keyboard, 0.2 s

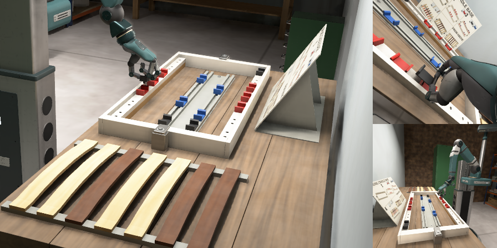R -99 574 1636, -2 100 -2, 96 2 -26, 12, tips 18 28 106, 18 65 108, 7 45 62. Base. Camera 649, 3 40 92, 100 -7 0

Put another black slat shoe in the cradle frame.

> x12 B 24 0 0.0
